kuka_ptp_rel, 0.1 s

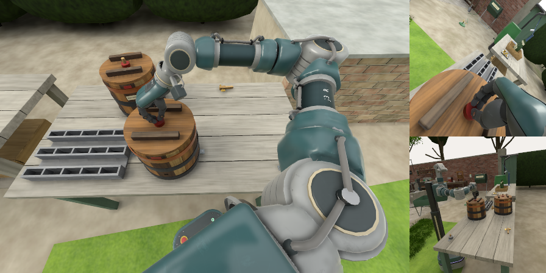R joints 90 57 -85 118 97 -57 -10, 455 -66 252, 2 1 -100, 35 94 1, 3, tips 15 41 123, 23 58 125, 6 59 125, -10 40 66, -21 39 59. Torso joints 692. Base. Head -31 58. Camera 107 -40 630, 46 -28 -85, -52 -85 0

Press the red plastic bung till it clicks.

PTP_REL {A1 0.47, A2 0.01, A3 0.47, A4 -0.08, A5 0.63, A6 -0.61, A7 0.01}
GRIP(58.8)
SET_thumb({thumb_x -0.1, thumb_y -5.7, thumb_z -1.4})
SET_index({index_x 0.1, index_y 5.2, index_z -0.8})
SET_middle({middle_x 0.0, middle_y 5.1, middle_z -0.9})
SET_base({forward 0.1, left 0.2, turn_left 0.09})
